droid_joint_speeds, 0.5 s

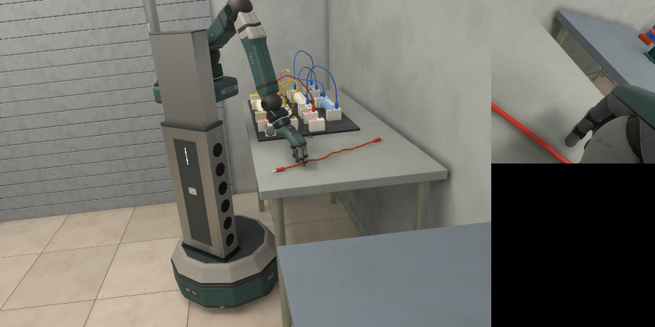R joints 110 52 108 -18 12, -109 -537 818, 11 -5 -99, -49 -87 -1, 13, tips 15 27 125, 15 67 126, 6 43 74. Torso joints 685. Base. Camera -1233 -1172 1371, 72 57 -39, 58 -81 -10

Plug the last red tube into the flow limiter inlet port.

[-0.25, -0.21, 0.09, -0.01, 0.35, 0.87, 0.000, 0.000, 0.000, 0.000, 0.000, 0.000, 0.000, 0.000, 0.000, 0.000, 0.000, 0.000, 0.000]
